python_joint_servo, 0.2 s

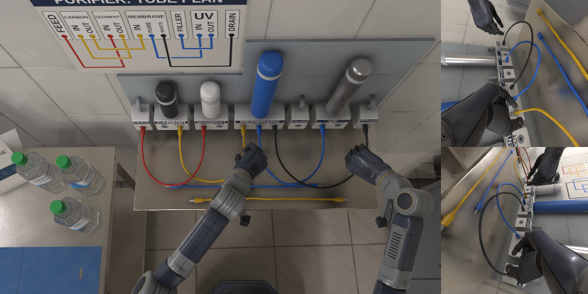R joints 41 25 -25 89 45 -68 -97, 591 -297 127, 64 -26 -72, 38 93 0, 11, tips 15 29 124, 15 65 125, 7 44 72, -10 41 65, -22 40 59. L joints 19 32 -54 90 11 -55 -39, 596 36 128, 64 27 -72, -40 92 -1, 10, tips 15 -29 125, 15 -65 125, 7 -44 73, -10 -41 65, -22 -40 59. Torso joints 698. Base. Camera 253 106 1212, 32 0 -95, 0 -100 0
right.servo_j([0.712, 0.442, -0.431, 1.551, 0.784, -1.186, -1.699])
right.gripper.move(0.011)
right.move_thumb(0.015, 0.029, 0.124)
right.move_index(0.015, 0.065, 0.125)
right.move_middle(0.007, 0.044, 0.072)
right.move_ring(-0.010, 0.041, 0.065)
right.move_little(-0.022, 0.040, 0.059)
left.servo_j([0.326, 0.557, -0.938, 1.569, 0.193, -0.954, -0.688])
left.gripper.move(0.010)
left.move_thumb(0.015, -0.029, 0.125)
left.move_index(0.015, -0.065, 0.125)
left.move_middle(0.007, -0.044, 0.073)
left.move_ring(-0.010, -0.041, 0.065)
left.move_little(-0.022, -0.040, 0.059)
torso.move(0.698)
base.move(0.000, 0.000, 0.000)

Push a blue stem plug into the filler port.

right.servo_j([0.689, 0.276, -0.445, 1.752, 0.566, -1.131, -1.502])
right.move_thumb(0.015, 0.028, 0.124)
right.move_middle(0.006, 0.044, 0.073)
right.move_ring(-0.010, 0.041, 0.066)
right.move_little(-0.022, 0.040, 0.060)
left.servo_j([0.381, 0.414, -0.935, 1.715, -0.017, -1.048, -0.592])
left.gripper.move(0.011)
left.move_index(0.015, -0.066, 0.125)
left.move_middle(0.007, -0.044, 0.074)
left.move_ring(-0.010, -0.040, 0.066)
